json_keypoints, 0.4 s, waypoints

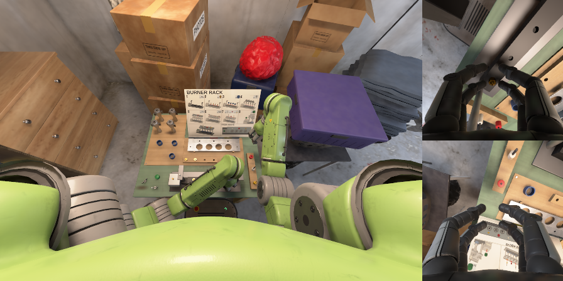R 455 -247 154, 0 0 -100, -35 94 0, 22, tips 19 -19 146, 18 19 147, -18 19 147, -18 -19 146. L 252 -73 58, 0 0 -100, 82 57 0, 19, tips 18 17 146, 18 -17 146, -18 -19 146, -18 19 147. Base. Head 0 62. Camera 96 -1 806, 47 0 -88, 0 -100 0
{"right": {"points": [455.4, -247.2, 274.2, 462.1, -266.7, 154.2, 447.7, -227.7, 154.2], "thumb": [18.7, -18.8, 146.2], "index": [18.4, 18.8, 146.7], "middle": [-18.4, 19.3, 146.7], "ring": [-18.4, -19.2, 146.3]}, "left": {"points": [251.1, -73.7, 177.9, 267.5, -62.2, 58.0, 235.6, -84.5, 57.8], "thumb": [18.4, 17.5, 146.4], "index": [18.4, -17.4, 146.2], "middle": [-18.4, -18.9, 146.4], "ring": [-18.4, 19.1, 146.8]}, "base": [0.0, 0.0, 0.000], "head": [-0.002, 1.083]}

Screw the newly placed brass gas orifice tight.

{"right": {"points": [455.0, -247.0, 273.6, 461.6, -266.3, 153.6, 447.4, -227.7, 153.7], "thumb": [18.7, -18.0, 145.9], "index": [18.4, 19.1, 146.8], "middle": [-18.4, 19.8, 146.4], "ring": [-18.4, -19.1, 146.3]}, "left": {"points": [246.1, -79.1, 172.7, 256.6, -61.8, 52.8, 236.4, -96.0, 52.7], "thumb": [18.4, 17.7, 146.4], "index": [18.4, -17.8, 146.1], "middle": [-18.4, -18.6, 146.5], "ring": [-18.4, 18.8, 146.8]}, "base": [0.2, -0.3, 0.000]}
